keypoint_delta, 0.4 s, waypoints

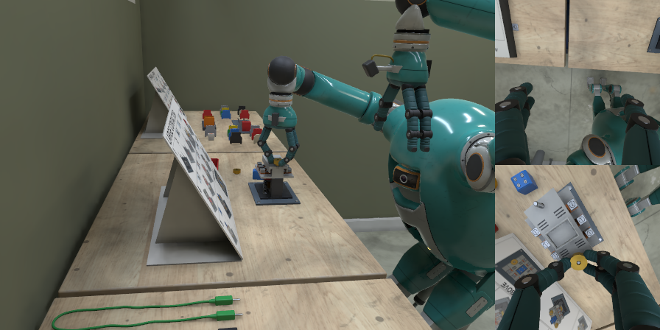R 91 322 1015, 0 100 1, 92 0 -38, 16, tips 0 -17 145, 12 17 146, -12 15 146. L 284 169 715, 0 100 0, -15 0 99, 126, tips 0 75 145, 12 -74 147, -12 -74 147. Base. Camera 443, 1 32 95, 100 -3 0

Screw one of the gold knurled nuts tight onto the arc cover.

R502500502529499506472500493t500514495i500489497m500489497 L500500500 B500500500
